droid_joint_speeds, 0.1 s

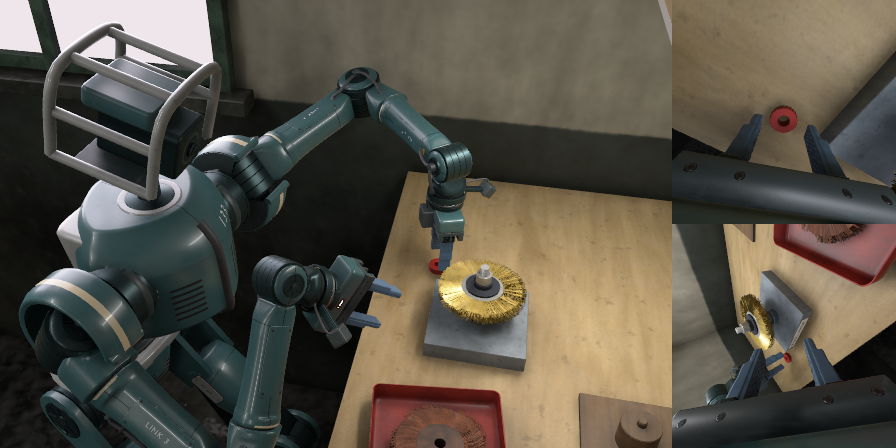R joints 57 6 -38 125 -133 99 114, 411 59 997, 47 65 -60, -35 -48 -80, 50. L joints 128 68 -123 109 -76 89 70, 410 343 893, -1 0 -100, 55 -84 -1, 54. Torso joints 257. Base. Camera 737 -723 1800, -37 71 -60, 89 45 -2

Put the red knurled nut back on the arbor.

[0.00, 0.00, 0.00, 0.01, 0.00, 0.00, 0.00, 0.55, -0.14, 0.02, -0.04, 0.06, -0.11, -0.15, 0.04, 0.50, 0.000, 0.000, 0.000, 0.00]
